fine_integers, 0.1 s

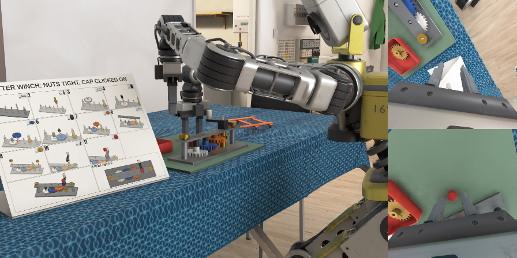R 520 -47 37, 1 0 -100, -54 -84 0, 38. L 441 256 179, 0 0 -100, -48 88 0, 41. Base. Camera -129 1415 367, 40 -90 -19, -92 -40 0
51970,-4700,3669,-30106,8903,-80,3791,44132,25622,17938,7720,-30427,31,4084,0,0,0

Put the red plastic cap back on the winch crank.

51969,-4700,2469,-30101,8902,-92,3791,44120,25620,17950,7720,-30430,32,4084,1,0,0
